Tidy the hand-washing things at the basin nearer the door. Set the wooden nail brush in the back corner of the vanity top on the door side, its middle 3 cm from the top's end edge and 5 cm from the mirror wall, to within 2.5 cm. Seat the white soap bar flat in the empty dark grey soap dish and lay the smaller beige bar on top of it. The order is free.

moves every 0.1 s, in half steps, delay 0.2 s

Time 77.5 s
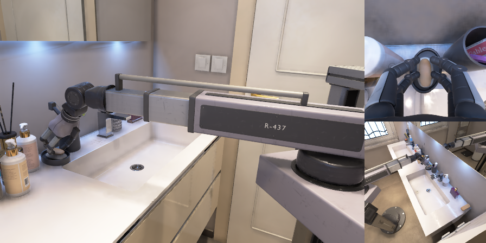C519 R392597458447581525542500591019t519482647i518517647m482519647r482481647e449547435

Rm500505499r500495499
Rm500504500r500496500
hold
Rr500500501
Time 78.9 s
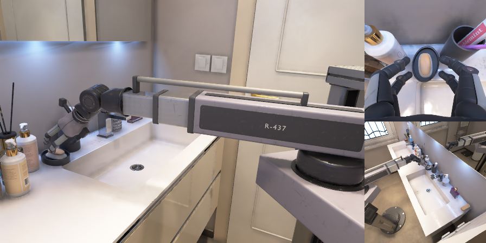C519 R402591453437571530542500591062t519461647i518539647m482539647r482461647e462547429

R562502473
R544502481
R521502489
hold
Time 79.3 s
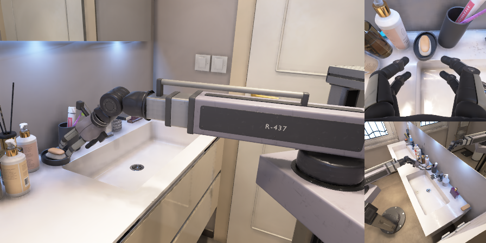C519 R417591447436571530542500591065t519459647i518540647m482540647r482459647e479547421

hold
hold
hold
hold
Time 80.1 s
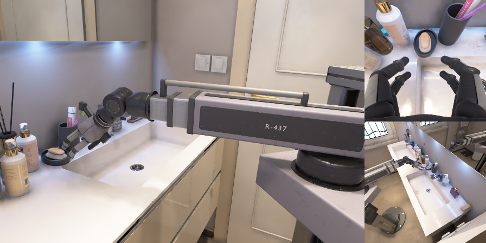C519 R418591446437571530542500591065t519459647i518540647m482540647r482459647e481547420

hold
hold
hold
hold
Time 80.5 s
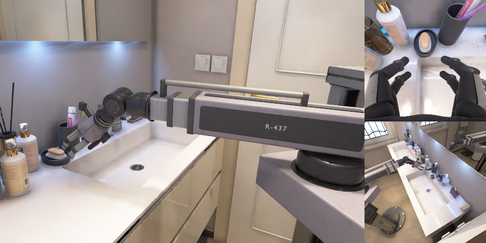C519 R418591446437571530542500591065t519459647i518540647m482540647r482459647e481547420

done
